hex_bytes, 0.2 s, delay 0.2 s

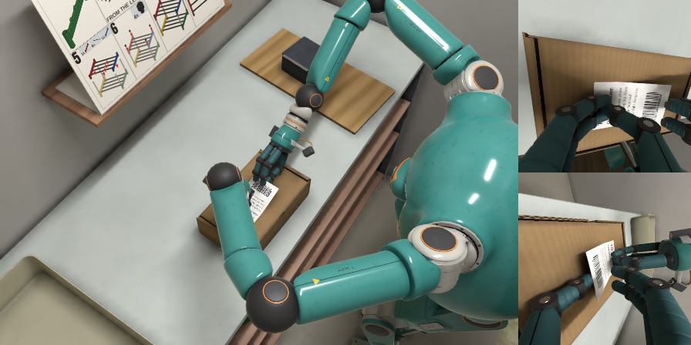R 14 1079 725, -49 56 -66, -41 -82 -40, 24, tips 0 -24 145, 12 17 146, -12 17 146. L -38 1103 650, 14 96 26, 55 -29 78, 0, tips 0 3 143, 12 1 144, -12 1 144. Base. Camera 1195, 0 82 57, 100 0 0

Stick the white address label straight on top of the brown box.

7F97C87B4800800800D9B8008137FF800800800800800800800800800800800800FFF80089A86780078C84D80078C84D800800800
